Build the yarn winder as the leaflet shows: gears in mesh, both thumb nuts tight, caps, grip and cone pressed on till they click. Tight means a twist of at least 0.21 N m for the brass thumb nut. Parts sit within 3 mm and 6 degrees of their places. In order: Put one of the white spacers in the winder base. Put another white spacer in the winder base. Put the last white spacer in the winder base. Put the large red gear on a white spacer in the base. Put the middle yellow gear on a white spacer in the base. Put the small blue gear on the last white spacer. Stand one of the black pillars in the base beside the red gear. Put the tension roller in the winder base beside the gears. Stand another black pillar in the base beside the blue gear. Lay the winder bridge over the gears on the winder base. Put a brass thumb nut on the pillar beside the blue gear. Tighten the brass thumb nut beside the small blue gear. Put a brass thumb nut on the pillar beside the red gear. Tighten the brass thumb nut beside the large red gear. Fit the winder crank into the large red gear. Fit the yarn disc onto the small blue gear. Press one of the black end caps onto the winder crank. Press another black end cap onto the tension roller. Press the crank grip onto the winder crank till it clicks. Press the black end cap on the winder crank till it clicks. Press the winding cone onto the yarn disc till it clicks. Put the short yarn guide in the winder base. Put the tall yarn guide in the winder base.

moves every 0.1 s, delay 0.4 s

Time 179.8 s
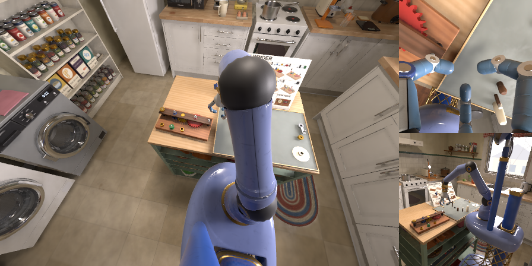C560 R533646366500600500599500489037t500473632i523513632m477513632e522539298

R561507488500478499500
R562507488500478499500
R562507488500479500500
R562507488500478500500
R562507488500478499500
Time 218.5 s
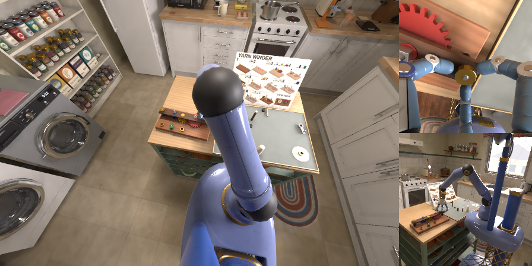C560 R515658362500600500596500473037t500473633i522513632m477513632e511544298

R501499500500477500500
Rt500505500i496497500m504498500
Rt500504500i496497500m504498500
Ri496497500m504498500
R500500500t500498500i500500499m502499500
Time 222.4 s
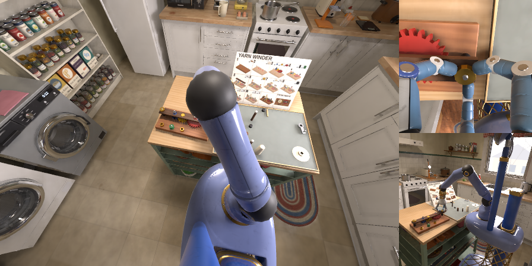C560 R515657362500600500573500432026t500478632i519509632m485514632e507545297

hold
hold
Rt500506500i496498500m504498500
hold
Rt500505500i496498500m504498500
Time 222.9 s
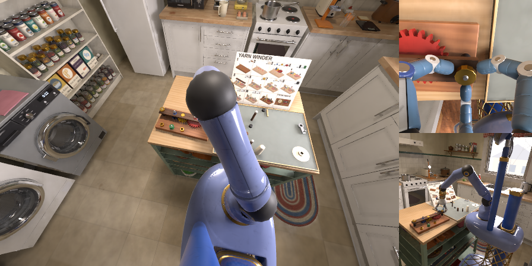C560 R515657362500600500573500432038t500473633i523513632m477513632e507545297

Rt500503500i496498500m504498500
Rt500498500i496498500m504498500
Ri496498500m502499500
Rt500503498i496498497m504497497
Rt500511494i487493490m513492490
Rt500516490i480489484m520489484
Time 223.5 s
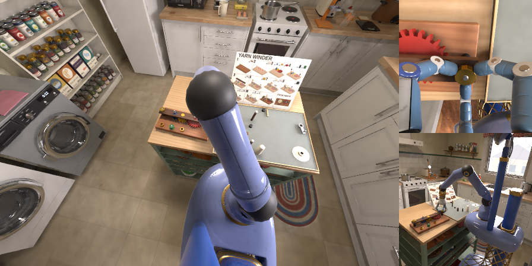C560 R515657362500600500573500432027t500479633i518510633m482511633e508545297

Rt500511493i484491488m516491488
R500499500500512500500t500510494i485491489m516492490
R500499500500534500500
R501499500500539500500i484492489m515492490
R501499501500523500500t500512493i480493487m515488488
R500499500500507500500i481496488m513486488
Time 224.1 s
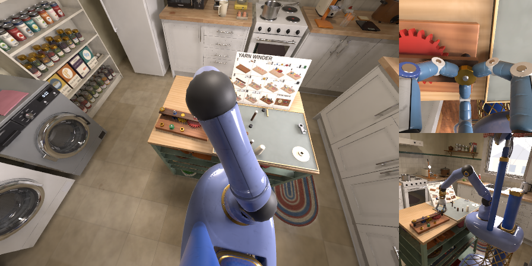C560 R515658362500600500572500431022t500481631i516509631m483509631e507545298

R500499500t500511494i481498489
Rt500512492i479497486m515484486
Rt500506496i489497494m508492494
Rt500500499i500499500m501500500
Rt500499500i501500500m499500500
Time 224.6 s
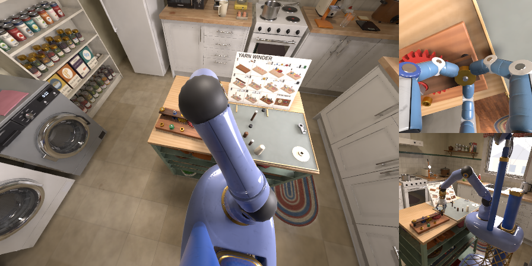C560 R515658362500600500539500408023t500480631i518505631m486514632e504547297

R500499500t500499500i501501500m499500500
Rt500498500i501502500m498500500
Rt500497500i501502500
Rt500495500i504506500m494501500
Ri503506500m494500500
Rt500498501m495499501
Rt500499501i500503501
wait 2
R501490500i500501500m499500500
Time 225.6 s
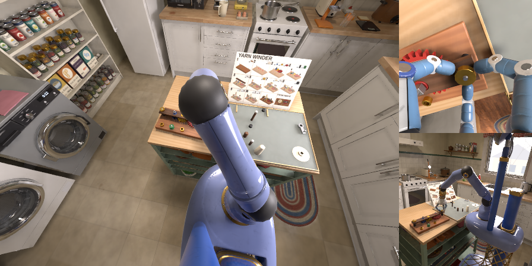C560 R515657362500600500539500408034t500474631i523510632m480515632e504547297

R505480500500499500500
R517471500500494500500
R532469500499489500500
R548476500499484500500
R560488500500480500500
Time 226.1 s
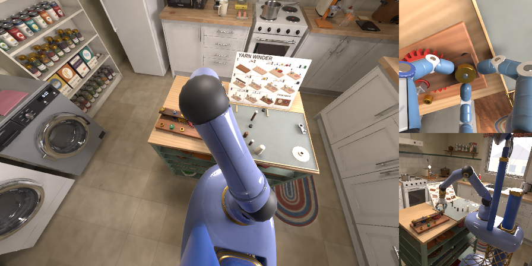C560 R515655362500600501539501408037t500473632i523513633m477514633e504546296

R564499500500479500500
R565504501500478499500
R564507501500478499500e525503519
R563508500500478499500
R564508500500478499500
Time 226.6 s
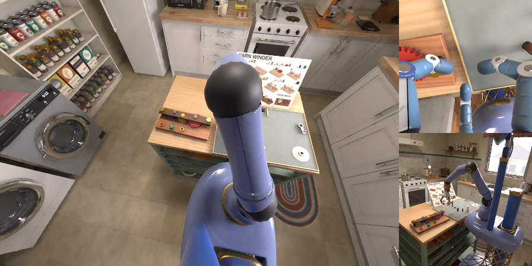C560 R537644362499600500562501421038t500473632i523514633m477514633e516539295

R565508500500478500500
R565508500501478500500
R565508500501478499500
R565508501501478499500
R564508501500478499500
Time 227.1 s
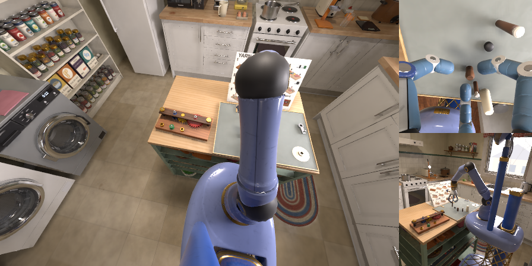C560 R570648363500600500587500451038t500473632i523514633m477514633e531541305

R563508500500479499500
R564508500501478499500
R564508500501478500500
R564508500501478500500
R563509500501478499500
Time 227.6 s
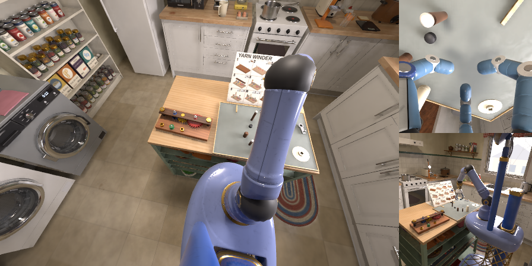C560 R601652363499600499599501485038t500473632i523514633m477514633e551547314

R563509500501479499500
R559511501501480499500
R552512501501482499500
R537513501501487499500
R523512501501492499500
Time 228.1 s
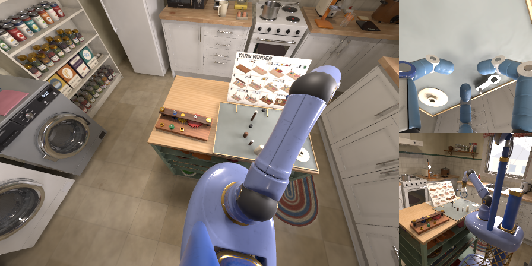C560 R634657363499600499597501525038t500473632i523514633m477514633e576560319

R509507501
hold
hold
hold
R501506501
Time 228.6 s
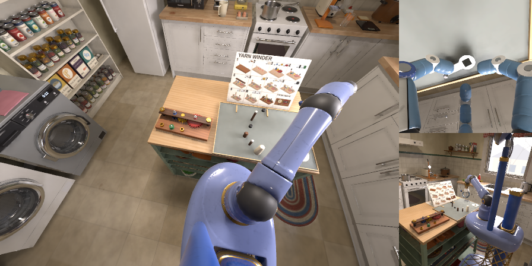C560 R658663364499600500586501550038t500473632i523514633m477514633e594578318

R501513500
R501519500
R500521500
R500519500
R500513500
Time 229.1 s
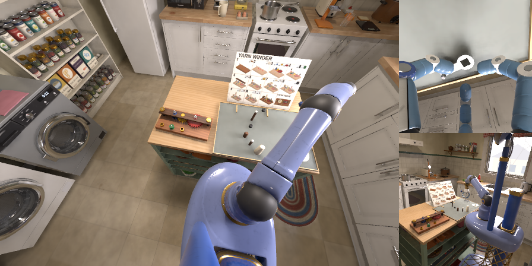C560 R658664364500600500586500550038t500473632i523514633m477514633e595579318

R500507500
hold
hold
Rt500503500i498498500m503498500
Rt500505500i496497500m505497500
